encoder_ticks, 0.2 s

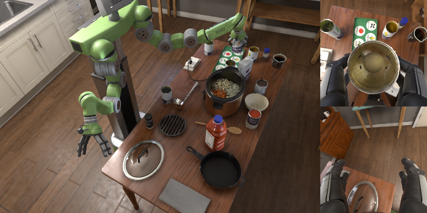R joints 69 -21 80 89 142 130 -123, 283 -623 304, 38 -61 -70, -92 -31 -24, 126, tips 18 -74 147, 18 74 147, -18 74 147, -18 -74 147. L joints 25 52 38 29 106 134 -77, 615 552 270, 0 43 -90, 99 9 5, 57, tips 18 36 146, 18 -37 147, -18 -39 146, -18 39 146. Torso joints 625. Base. Camera 917 -942 1296, -37 54 -75, 87 49 -8
2833,1810,2958,3066,3659,3522,645,126,18,-74,147,18,74,147,-18,74,147,-18,-74,147,2330,2642,2476,2375,3259,3571,1166,57,18,36,146,18,-37,147,-18,-39,146,-18,39,146,625,0,0,2048

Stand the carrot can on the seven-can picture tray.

2833,1810,2958,3065,3659,3522,645,126,18,-74,147,18,74,147,-18,74,147,-18,-74,147,2366,2586,2442,2428,3304,3458,1162,42,18,18,142,18,-12,141,-18,-14,141,-18,13,141,625,0,0,2048
